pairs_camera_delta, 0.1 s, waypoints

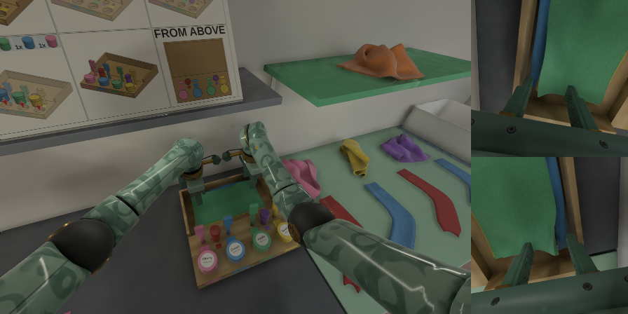R 53 86 712, -1 71 70, -34 -66 67, 48. L -133 135 660, -1 72 70, 35 66 -67, 48. Base. Head -12 42. Camera 597, 0 -74 -67

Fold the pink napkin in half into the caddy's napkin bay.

R: position x=+2 y=-10 z=-13 rotation rx=-0.2 ry=+0.0 rz=-0.1 | L: position x=+2 y=-10 z=-13 rotation rx=+0.6 ry=-0.5 rz=+0.4 grip=+1 | base forward=+0 left=-1 turn_left=+0.0 | head pan=+0.0 tilt=-0.3
